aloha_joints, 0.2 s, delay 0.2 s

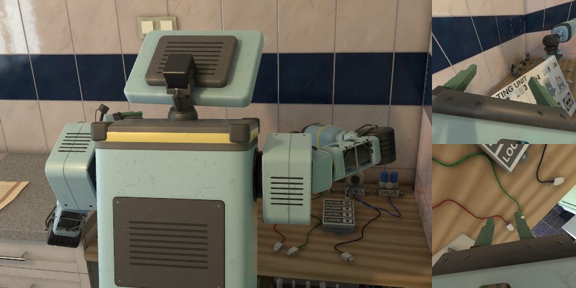R joints 102 46 -100 102 -90 87 100, 431 -251 104, -20 -8 -98, -66 -73 20, 42. L joints 38 28 13 115 -89 71 -59, 506 252 346, 56 -83 -7, -78 -49 -40, 110. Torso joints 473. Base. Camera -1038 -292 956, 90 18 -39, 17 -98 -6
[0.657, 0.482, 0.232, 2.005, -1.551, 1.235, -1.031, 1.00, 1.775, 0.799, -1.754, 1.787, -1.572, 1.518, 1.738, 0.38, 0.473, 0.000, 0.000, 0.000]

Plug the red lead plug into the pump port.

[0.657, 0.482, 0.232, 2.006, -1.552, 1.235, -1.030, 1.00, 1.680, 0.838, -1.710, 1.810, -1.434, 1.451, 1.500, 0.38, 0.473, 0.000, 0.000, 0.000]
